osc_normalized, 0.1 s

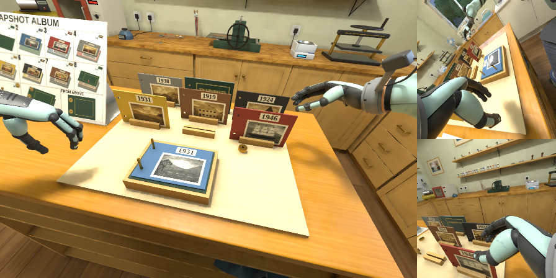R 556 -297 157, 29 76 -58, 92 -38 -3, 28, tips 13 19 104, 20 60 105, 5 59 105. L 526 223 102, 0 0 -100, -25 97 0, 36, tips 13 -15 104, 20 -63 105, 6 -64 105. Base. Head -10 23. Camera 252 -17 336, 74 -16 -66, -17 -98 5

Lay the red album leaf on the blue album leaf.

[0.003, -0.004, -0.012, -0.008, -0.017, 0.003, 0.31, 0.000, 0.000, 0.000, 0.000, 0.000, 0.000, 0.000, 0.000, 0.000, 0.000, 0.000, 0.000, 0.000, 0.000, 0.000, 0.12, 0.000, 0.000, 0.000, 0.000, 0.000, 0.000, 0.000, 0.000, 0.000, 0.000, 0.000, 0.000, 0.000, 0.000]
